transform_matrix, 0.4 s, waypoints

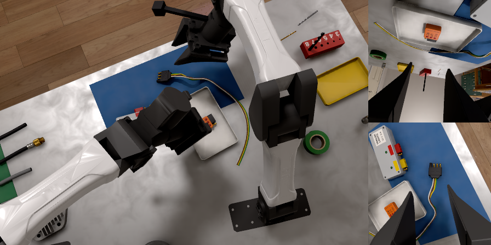R 465 -152 136, -10 45 -89, 98 -9 -15, 50. L 285 -132 118, 21 -61 -76, 95 31 1, 50. Camera 127 -97 902, 22 -5 -98, -21 -98 0
right matrix: 0.145 0.985 -0.097 0.465 0.891 -0.087 0.446 -0.152 0.430 -0.151 -0.890 0.136; gripper: 0.050
left matrix: -0.232 0.950 0.210 0.285 0.725 0.313 -0.613 -0.132 -0.648 0.010 -0.762 0.118; gripper: 0.050

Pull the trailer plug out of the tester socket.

done
